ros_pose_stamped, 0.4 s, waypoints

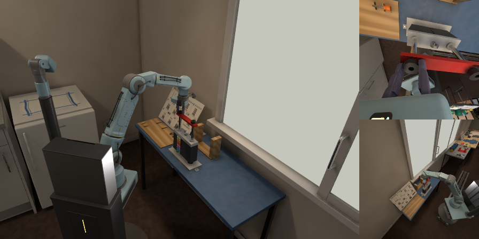R 496 -303 329, -1 0 -100, -38 -92 0, 30. Base. Camera -909 -572 1108, 85 17 -50, 22 -98 3
pose: {position: {x: 0.4961, y: -0.3030, z: 0.3293}, orientation: {x: -0.981, y: 0.194, z: 0.003, w: 0.001}}
gripper: {position: 0.0304}
base: {forward: 0.0000, left: 0.0000, turn_left: 0.000}

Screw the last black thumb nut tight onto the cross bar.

pose: {position: {x: 0.4945, y: -0.3062, z: 0.3293}, orientation: {x: -0.979, y: 0.203, z: 0.003, w: 0.001}}
gripper: {position: 0.0455}
